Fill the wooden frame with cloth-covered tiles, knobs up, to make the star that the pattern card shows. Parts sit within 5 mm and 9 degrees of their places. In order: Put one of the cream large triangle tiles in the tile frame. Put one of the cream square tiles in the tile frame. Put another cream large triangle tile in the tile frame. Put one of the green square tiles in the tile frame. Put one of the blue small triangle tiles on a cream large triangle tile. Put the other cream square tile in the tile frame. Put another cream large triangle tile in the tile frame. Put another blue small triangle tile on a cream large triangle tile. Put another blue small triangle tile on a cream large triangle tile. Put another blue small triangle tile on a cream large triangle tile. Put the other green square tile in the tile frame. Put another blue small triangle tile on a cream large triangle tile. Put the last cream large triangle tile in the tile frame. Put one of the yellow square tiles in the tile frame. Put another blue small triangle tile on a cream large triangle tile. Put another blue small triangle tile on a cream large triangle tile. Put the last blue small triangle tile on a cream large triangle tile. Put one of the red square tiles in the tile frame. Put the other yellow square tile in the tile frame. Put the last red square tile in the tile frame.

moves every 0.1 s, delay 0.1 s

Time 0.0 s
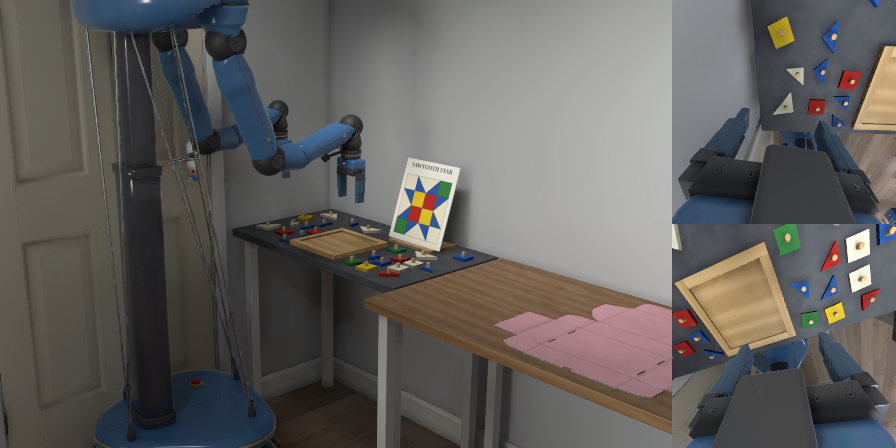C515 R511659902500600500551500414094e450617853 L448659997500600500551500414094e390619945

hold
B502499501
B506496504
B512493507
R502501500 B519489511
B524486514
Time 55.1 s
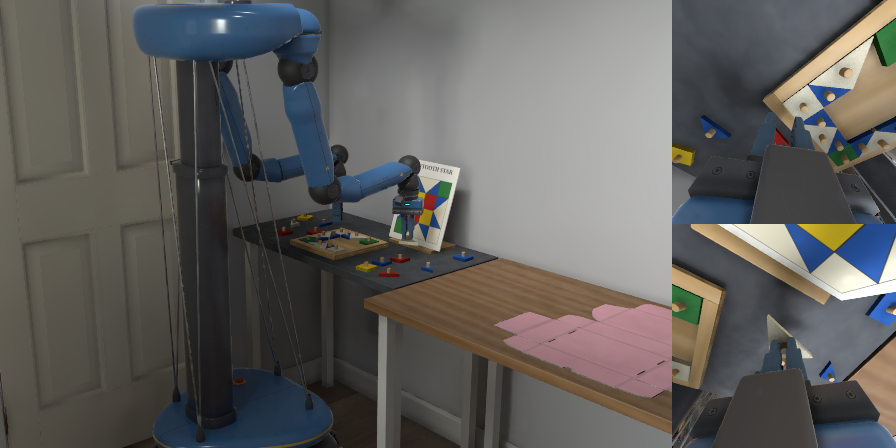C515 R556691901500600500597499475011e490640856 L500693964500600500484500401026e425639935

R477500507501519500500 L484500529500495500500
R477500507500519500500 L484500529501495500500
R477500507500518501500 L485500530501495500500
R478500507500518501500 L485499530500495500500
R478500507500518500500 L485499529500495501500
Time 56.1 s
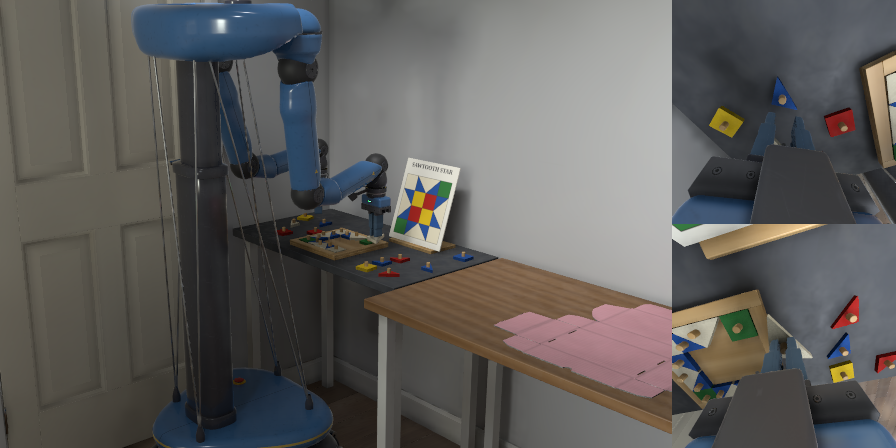C515 R529691909501600500554500416011e476642849 L481693998500600499504499400026e423638945

R477500507500519500500 L485500529501495500500
R477500507500518500500 L485500529500495500500
R478501507500518501500 L484503528500495500500
R480504506500518501500 L486506527501495500500
R487510504500513500500 L489509521501496500500
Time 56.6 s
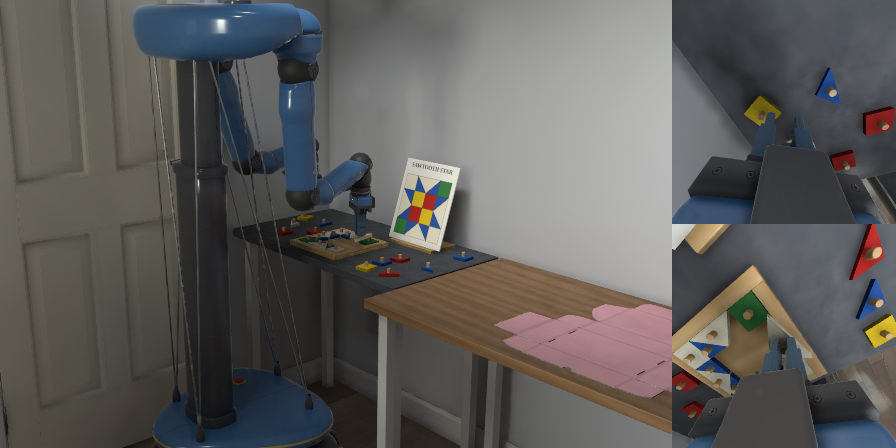C515 R518691913500600500524500403011e474642847 L474694999500600500512499401026e423637951

R494514502500508500500 L492510515500496500500
R498510500501504500500 L496506507
L499502502
hold
R500499500
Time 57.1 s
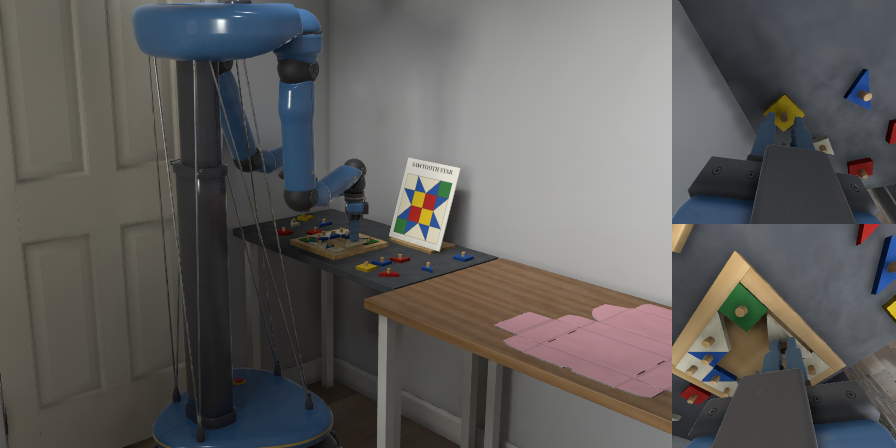C515 R514696914500600500510500400011e473642845 L470698999500600500517500402026e423635955

R500500500
R500503500 L500502499
R501506500 L500505499
R501507499 L500508500
R501506499 L500509500
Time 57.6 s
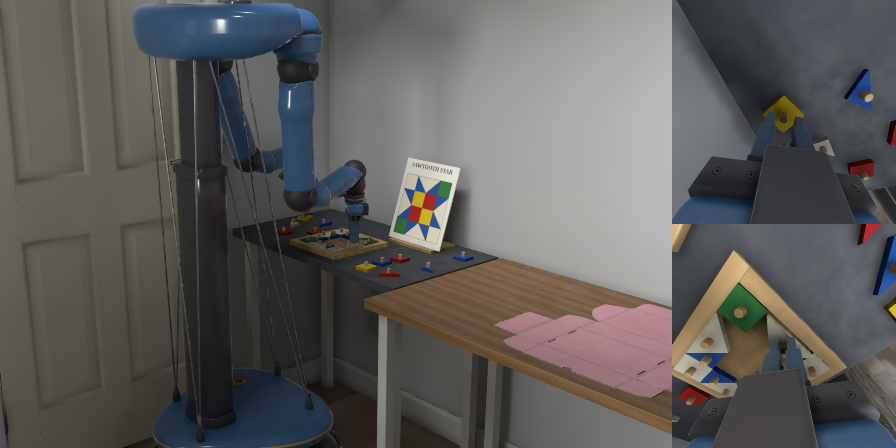C515 R514698914500600500510500400011e473642845 L470699999500600500517500402026e423635955

R500504498 L500508500
R500502499 L500506500
L500503500
hold
R500500500
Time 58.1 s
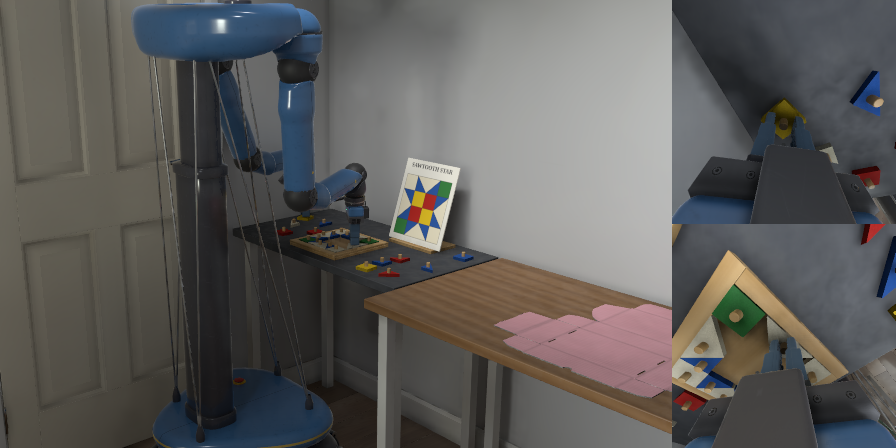C515 R514700914500600500510500400011e473642845 L470703999500600500517500402026e424635955

R500500500500500500510 L500499500500500500474
hold
hold
L500500500
hold
hold
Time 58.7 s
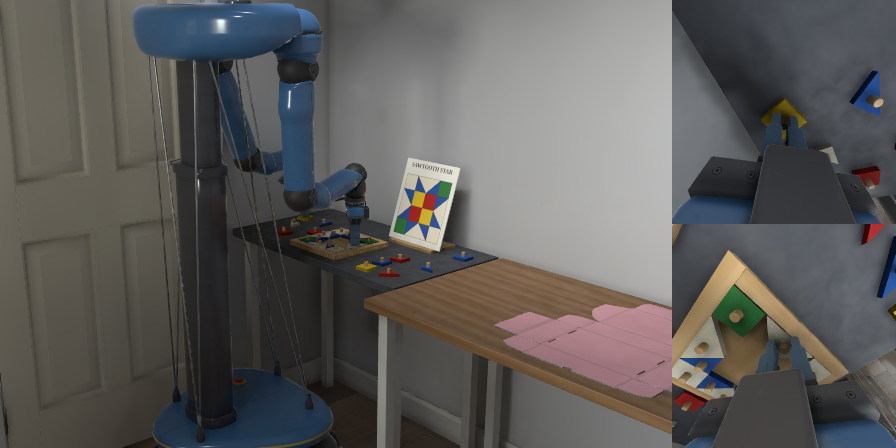C515 R514700914500600500510500400021e473642845 L470703999500600500517500402011e424635955

R500498500 L500498500
R500487500 L500487499
R501478498500499500505 L501476496500501500500
R504484492500496500500 L507474482500503501500
R508494486500493500500 L512478466500505501500
R510499482500491500500 L516487457500507500500
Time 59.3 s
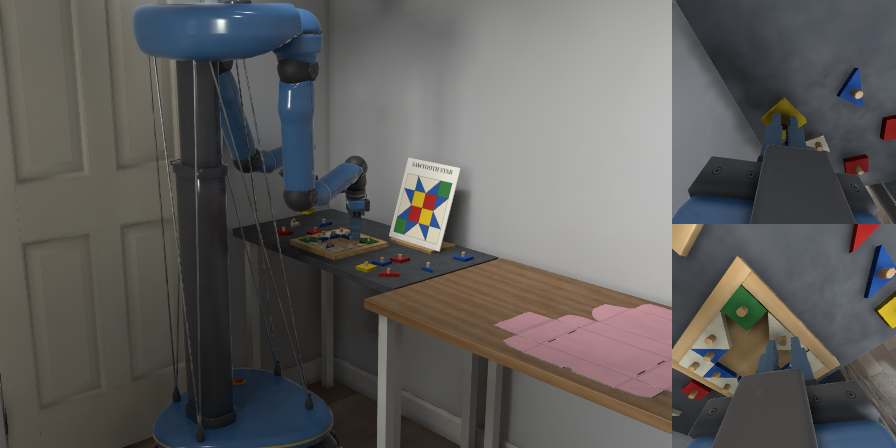C515 R516693911500600500514500401026e472642844 L472693999500600500514500401011e422637950

R511500481500491500500 L518496453500507500500
R512500481499491500500 L518500452499506500500
R512500480499491500500 L518500453499506500500
R511500481500491500500 L518500453499506500500
R511500481500491500500 L518501452499506500500
